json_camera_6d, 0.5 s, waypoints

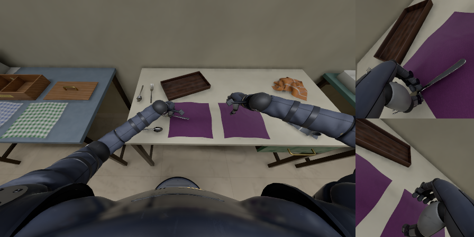R 296 -63 668, 0 46 89, 0 -89 46, 60, tips 15 9 124, 21 85 126, 4 84 125, -12 85 122, -27 84 111. L -43 -26 772, 0 54 84, -26 81 -52, 8, tips 15 -32 125, 23 -53 125, 6 -58 126, -10 -41 58, -22 -41 52. Base. Head 0 57. Camera 1523, 0 -54 -84
{"right": {"position": [0.296, -0.063, 0.668], "rotation": [-1.000, 0.005, 0.000, -0.004, -0.886, 0.463], "gripper": 0.060, "thumb": [0.015, 0.009, 0.124], "index": [0.021, 0.085, 0.126], "middle": [0.004, 0.084, 0.125], "ring": [-0.012, 0.085, 0.122], "little": [-0.027, 0.084, 0.111]}, "left": {"position": [-0.043, -0.026, 0.772], "rotation": [0.966, 0.216, -0.143, -0.259, 0.812, -0.523], "gripper": 0.008, "thumb": [0.015, -0.032, 0.125], "index": [0.023, -0.053, 0.125], "middle": [0.006, -0.058, 0.126], "ring": [-0.010, -0.041, 0.058], "little": [-0.022, -0.041, 0.052]}, "base": [0.000, 0.000, 0.000], "head": [0.000, 1.001]}

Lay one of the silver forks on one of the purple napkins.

{"right": {"position": [0.296, -0.063, 0.669], "rotation": [-1.000, 0.005, 0.000, -0.004, -0.886, 0.463], "gripper": 0.060, "thumb": [0.015, 0.010, 0.124], "index": [0.021, 0.085, 0.126], "middle": [0.004, 0.084, 0.125], "ring": [-0.012, 0.085, 0.122], "little": [-0.028, 0.087, 0.109]}, "left": {"position": [0.032, 0.003, 0.756], "rotation": [0.991, 0.113, -0.078, -0.137, 0.833, -0.536], "gripper": 0.000, "thumb": [0.016, -0.040, 0.122], "index": [0.023, -0.050, 0.124], "middle": [0.006, -0.053, 0.124], "ring": [-0.010, -0.041, 0.058], "little": [-0.021, -0.041, 0.052]}, "base": [0.000, 0.000, 0.000], "head": [0.000, 1.000]}
